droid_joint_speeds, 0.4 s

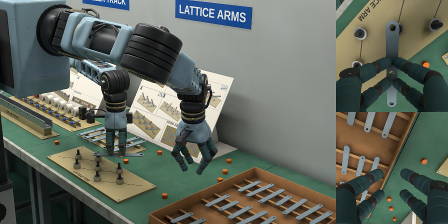R joints 67 99 -97 130 71 -57 -77, 326 -366 131, 13 6 -99, -38 93 1, 24, tips 18 -20 131, 19 20 131, -19 20 131, -19 -20 131. L joints 60 7 -98 100 -122 86 145, 295 -63 79, 0 1 -100, 67 74 1, 1, tips 19 9 129, 19 -9 129, -19 -9 129, -19 9 129. Torso joints 792. Base. Camera -491 -1167 662, 63 70 -32, 74 -67 1

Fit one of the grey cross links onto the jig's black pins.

[0.00, 0.00, 0.00, 0.00, 0.00, -0.01, 0.01, 0.78, 0.000, 0.000, 0.000, 0.000, 0.000, 0.000, 0.000, 0.000, 0.000, 0.000, 0.000, 0.000, -0.04, -0.48, -0.16, -0.37, 0.02, -0.07, -0.24, 1.00, 0.000, 0.000, 0.000, 0.000, 0.000, 0.000, 0.000, 0.000, 0.000, 0.000, 0.000, 0.000, -0.001, 0.000, 0.000, 0.000]
